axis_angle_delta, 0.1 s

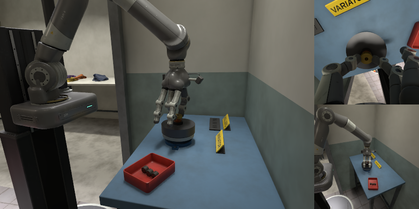R 539 176 123, 0 0 -100, -25 -97 0, 26, tips 0 -26 175, 30 96 176, 0 23 177, -30 96 176. Base. Camera 781 -529 361, -41 87 -26, 91 41 -4

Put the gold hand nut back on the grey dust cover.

position: 0.0 0.0 -0.1; rotation: 0.00 0.00 -1.00 25.5; gripper: 1.1; thumb: 0.0 1.4 -0.5; index: 0.0 0.0 0.0; middle: 0.0 -2.0 -0.7; ring: 0.0 0.0 0.0
base: 0.0 0.0 0.0
